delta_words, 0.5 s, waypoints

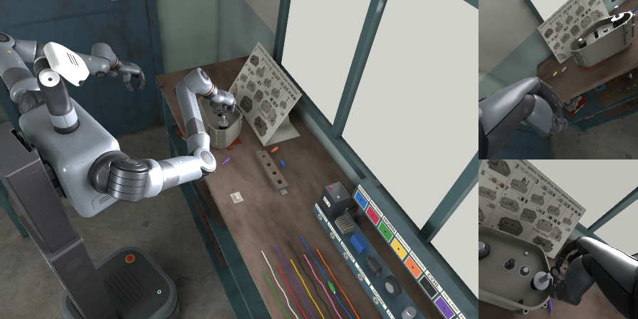R -7 1112 1242, 2 100 1, 98 -2 20, 8, tips 17 28 108, 25 61 109, 6 44 69, -13 41 62. L -401 1130 1411, 1 100 0, -82 1 -57, 22, tips 17 -27 124, 25 -66 124, 6 -66 125, -13 -40 66. Base. Camera 1303, 4 75 66, 100 -5 0

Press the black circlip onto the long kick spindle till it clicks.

R right 2 down 29 near 1 tipaway 0 close 4t501502499i500497499m500500500r500500500 L open 1t501501499i500500500m500500500r500500499 B500500500
